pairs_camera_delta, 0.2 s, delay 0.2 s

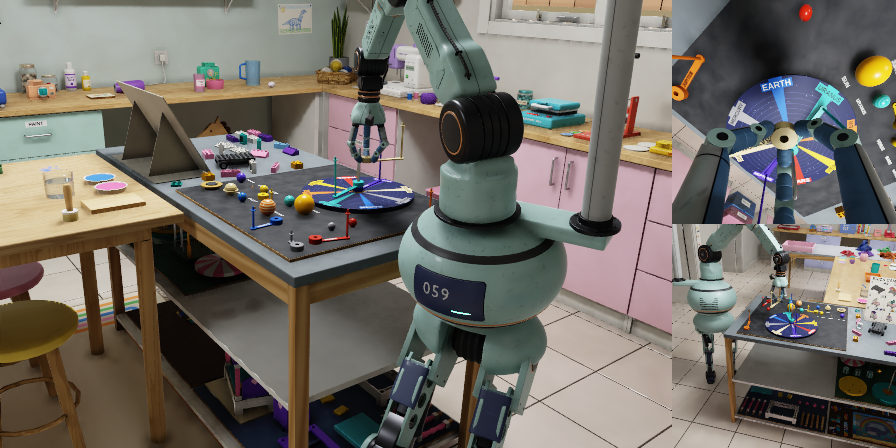R 83 -182 1751, -2 94 33, -86 -18 48, 26, tips 0 -21 146, 18 11 147, -18 11 147. Base. Camera 1331, 2 -94 -34

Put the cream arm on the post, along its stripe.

position x=-10 y=-55 z=+63 rotation rx=+0.0 ry=+7.0 rz=+2.5 grip=-15 thumb thumb_x=+0 thumb_y=+11 thumb_z=-4 index index_x=-13 index_y=-8 index_z=-6 middle middle_x=+14 middle_y=-8 middle_z=-7 | base forward=+0 left=+0 turn_left=+0.0
